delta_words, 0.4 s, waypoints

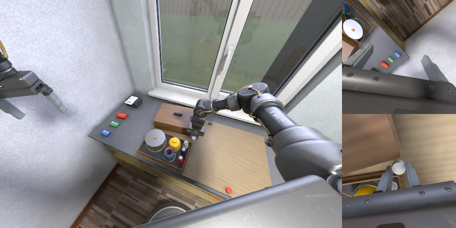R 166 711 449, 0 100 1, 94 0 -35, 29. L -413 256 257, 0 100 0, -98 0 -22, 110. Base. Camera 777, 0 72 69, 100 0 0

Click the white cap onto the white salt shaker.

R left 37 up 55 near 29 tipaway 0 close 29 L right 0 B500500500
